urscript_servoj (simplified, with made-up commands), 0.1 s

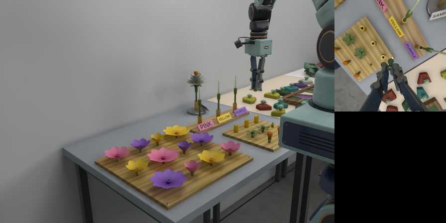R joints 30 34 -4 99 2 47 -106, 452 -279 153, -1 0 -100, 95 -32 -1, 13. Torso joints 384. Base. Camera -254 817 475, 71 -62 -32, -67 -75 -4
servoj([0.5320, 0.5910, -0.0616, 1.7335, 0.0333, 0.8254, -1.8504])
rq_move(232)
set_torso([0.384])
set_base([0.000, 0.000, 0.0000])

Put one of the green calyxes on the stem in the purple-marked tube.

servoj([0.4995, 0.6404, -0.0680, 1.5531, 0.0378, 0.9565, -1.8823])
rq_move(241)
